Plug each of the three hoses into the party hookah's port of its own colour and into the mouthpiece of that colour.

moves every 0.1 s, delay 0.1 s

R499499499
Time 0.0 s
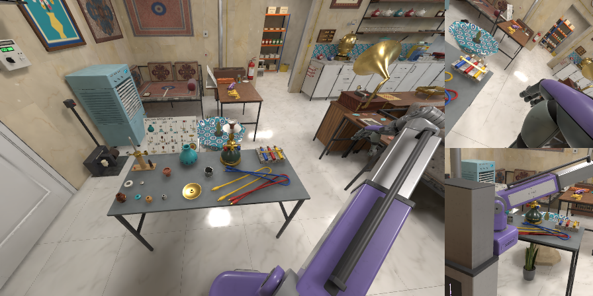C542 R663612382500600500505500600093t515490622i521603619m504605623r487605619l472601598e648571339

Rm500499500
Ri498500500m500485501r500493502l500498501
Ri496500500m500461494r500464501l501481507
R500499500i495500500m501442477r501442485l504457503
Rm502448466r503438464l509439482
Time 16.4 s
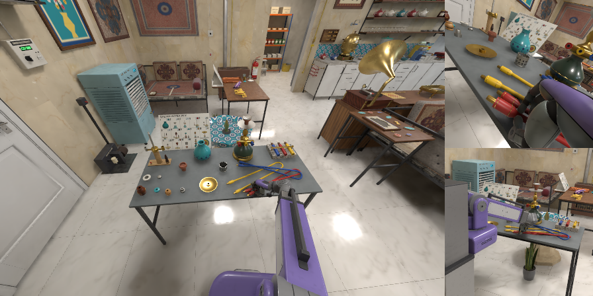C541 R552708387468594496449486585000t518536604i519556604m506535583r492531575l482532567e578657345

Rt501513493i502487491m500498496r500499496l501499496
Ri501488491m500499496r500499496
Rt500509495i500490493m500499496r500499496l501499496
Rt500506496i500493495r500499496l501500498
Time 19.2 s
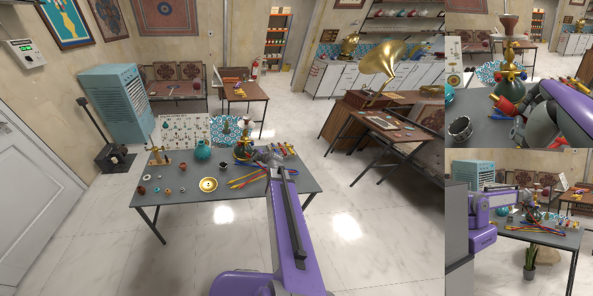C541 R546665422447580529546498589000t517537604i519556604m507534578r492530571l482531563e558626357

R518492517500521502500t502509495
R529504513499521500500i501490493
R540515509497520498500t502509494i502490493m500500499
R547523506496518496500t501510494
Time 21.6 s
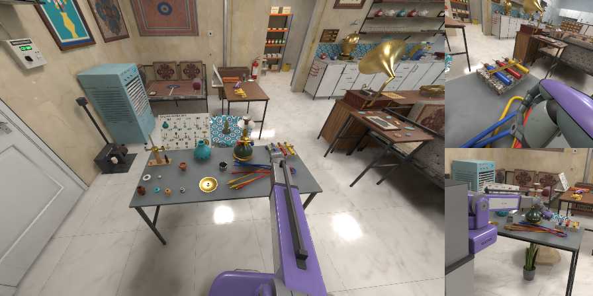C541 R586688433478591535585500553000t518542603i520551601m507533572r492529565l483530558e569640373

R464504497496480497500m500500498r499500498
R465504497496480497500
R464504497496480497500
R465504497496480497500
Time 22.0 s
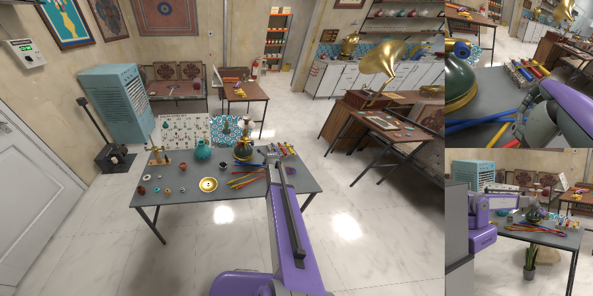C541 R571690431475594523568500574000t519542603i520551601m507533570r492529564l483531557e563641372

R465504497497480497500
R465504497497480496500t502518486i504485487m500499499r500499498l500500499
R464505496498480496500t502517487i504486488
R464507496498480496500t502518486i504485487
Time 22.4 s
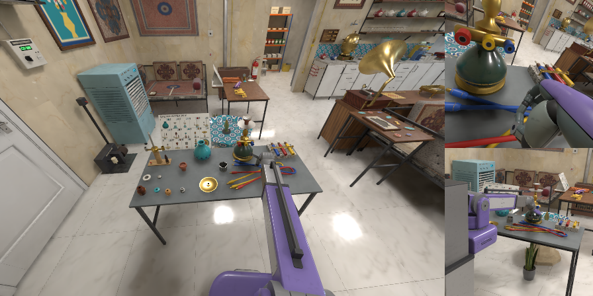C541 R557692430476596512546500589000t518542603i520551601m507533570r492529563l482531556e556641373

R464511496498480496500t502514490i503489491m500500503r500500502l501500502
R464516497498480496500t500507496i501496497m500502511r499501509l501500508
R465520497499480496500t499496501i499506502m500502510l500501512
R466522497499481496500t499499501i499504502m499503512r499503512l500501507
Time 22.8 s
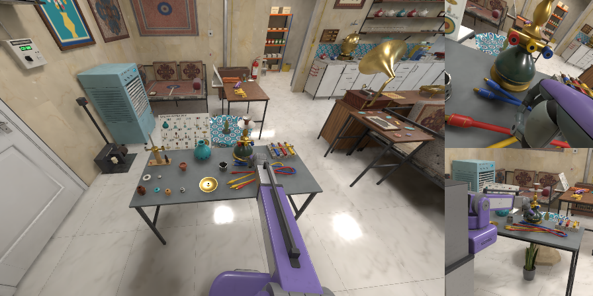C541 R543698428480598503520501598000t518542603i520552601m507533576r492529568l482531560e549645374

R472520497500485496500t500495501i499506502m499503508
R478516497500488497500t500493501i499507502m500501503r500501503l500501502
R489508498500493499500t500490502i499509502m500501503r500500502l500501505
R496503499i499507501
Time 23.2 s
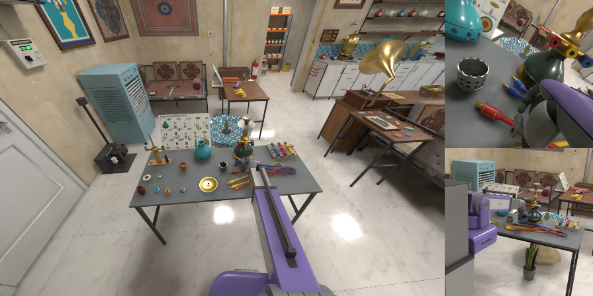C541 R532705427485599500500500600000t518536604i519559604m506536585r491531577l482532566e544651375

Rt500495501
Rt500498499
hold
hold
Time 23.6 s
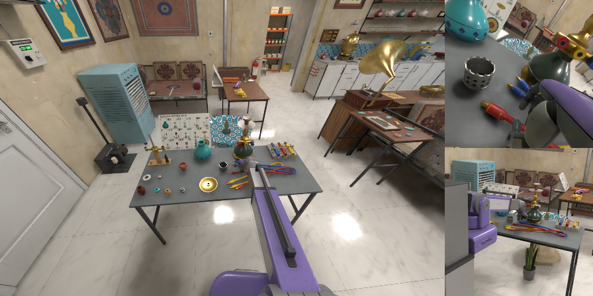C541 R532706427485599499499501600006t518530604i518565605m506536587r491531578l482532570e544651375

hold
R501498499
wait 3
R503489504501501500500
R505478511503503499500
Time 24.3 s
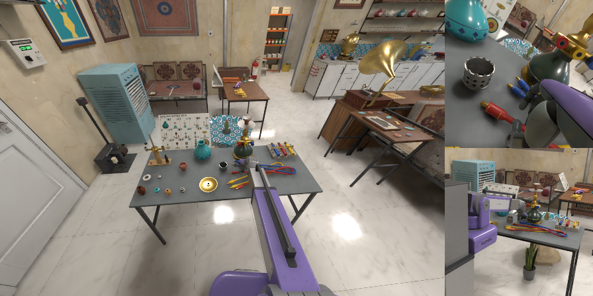C541 R532705427485599499499501600006t518530604i518565605m506536587r491531578l482532570e544650376

R508468521505505498500
R509469528507507498500
R510493531507507498500
R509520529507507498500
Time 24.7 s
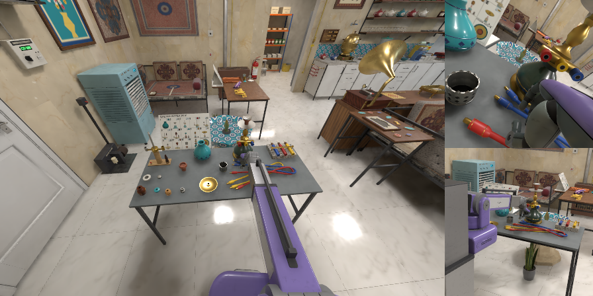C541 R535694437487599507506494600006t518530604i518565605m506536587r491531578l482532570e544644381

R507533523506505498500
R505528515504504498500
R503516507
hold
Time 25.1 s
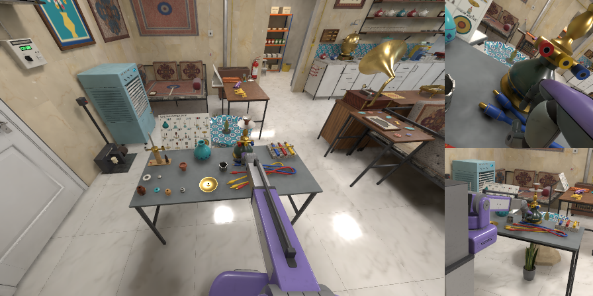C541 R537705445490599514512488598006t518530604i518565605m506536587r491531579l482532570e543654386

R501500499501500500500
hold
hold
R497508500500499502500
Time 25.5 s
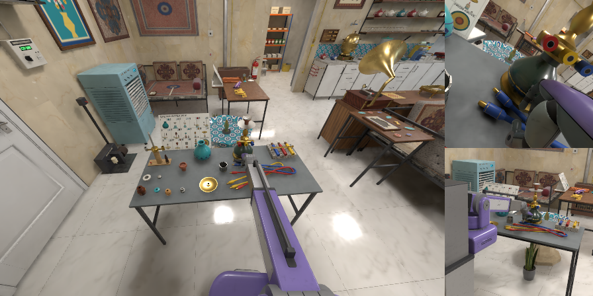C541 R538706445490598514512487598006t518530604i518565605m506536587r491531579l482532570e543655386

R494516501501497503500
R494520501
R497517499
R500509499
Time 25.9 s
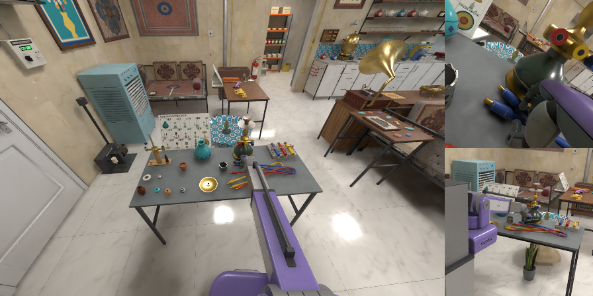C541 R536712446488598515510486599006t518530604i518565605m506536587r491531579l482532570e543661386

hold
hold
Rt500502500i500498500
Rt500505500i501495500
hold
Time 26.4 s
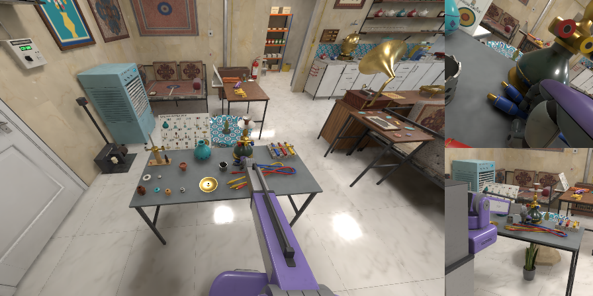C541 R536714446487598515510486599003t518531604i518563605m506536587r491531579l482532570e543662386

Rt500504500i501495499
Ri500495499
Ri500495498
R500497499t500502500i501495498
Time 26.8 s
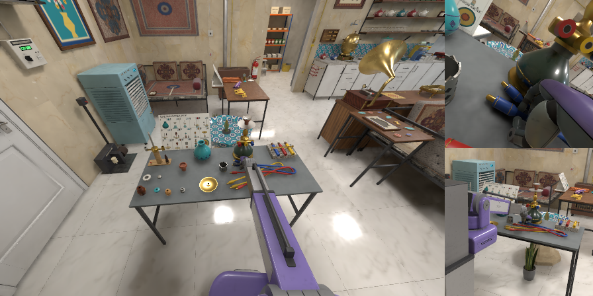C541 R536714446487598515510486599000t518535604i519559605m506536587r491531579l482532570e543662386

R500489499t500504500i501494498
R500480499500500501500t500502499i501498498
R501474499500499504500t501509495i502490493m500500498r500500497l501500499
R502475499500499505500t502517489i504483486m500498496r500499496l501499496
